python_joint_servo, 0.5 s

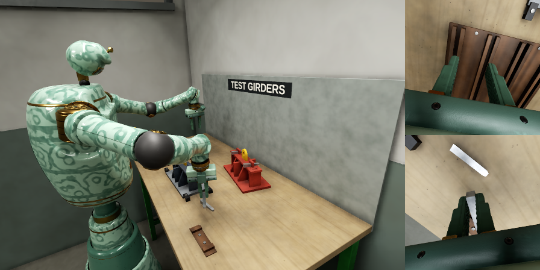R joints 86 53 -106 109 -127 82 -37, 421 -255 943, 3 1 -100, 96 -29 2, 11. L joints 66 35 -45 76 113 -139 -1, 552 300 1053, 0 0 -100, -99 -15 0, 40. Torso joints 410. Base. Camera 238 -953 1440, 26 91 -32, 95 -30 -8
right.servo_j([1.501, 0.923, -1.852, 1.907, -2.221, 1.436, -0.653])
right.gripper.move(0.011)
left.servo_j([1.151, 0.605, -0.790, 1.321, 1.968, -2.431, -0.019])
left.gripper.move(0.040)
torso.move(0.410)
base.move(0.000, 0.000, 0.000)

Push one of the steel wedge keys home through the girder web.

right.servo_j([1.550, 0.857, -1.897, 1.994, -2.241, 1.444, -0.877])
right.gripper.move(0.000)
